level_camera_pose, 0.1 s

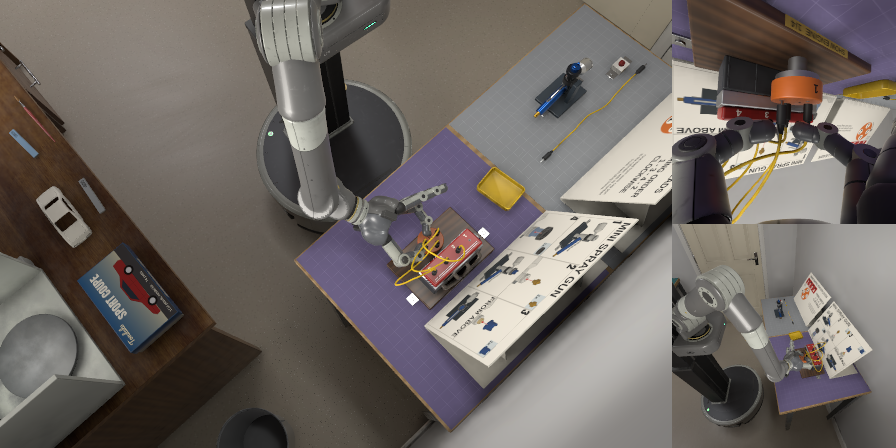R 91 1293 373, 83 50 -24, 28 0 96, 17, tips 0 -21 158, 30 125 157, 0 19 160, -30 124 158. Base. Camera 1388, -9 95 31, 100 9 0
R523823343583550476528500596017t500500500i500500500m500500500r500500500 B500500500

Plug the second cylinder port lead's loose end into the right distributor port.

R524823343583550476528500596017r500501499
